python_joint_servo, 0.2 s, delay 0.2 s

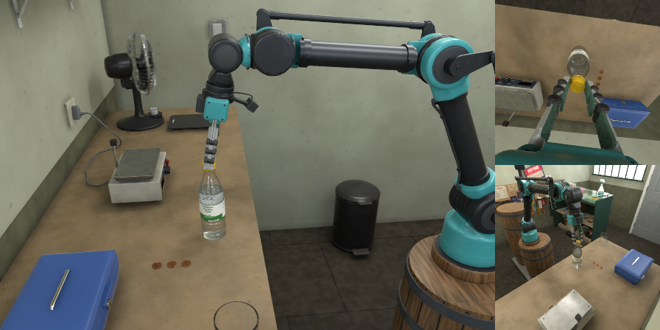R joints -1 26 84 -1 79 7, 948 -30 226, 18 -2 -98, 10 99 0, 30. Camera 925 887 656, -7 -89 -44, -100 8 -2
arm.servo_j([-0.022, 0.459, 1.472, -0.026, 1.386, 0.128])
arm.gripper.move(0.030)

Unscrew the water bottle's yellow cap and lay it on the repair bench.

arm.servo_j([0.031, 0.494, 1.452, 0.123, 1.439, -0.810])
arm.gripper.move(0.000)
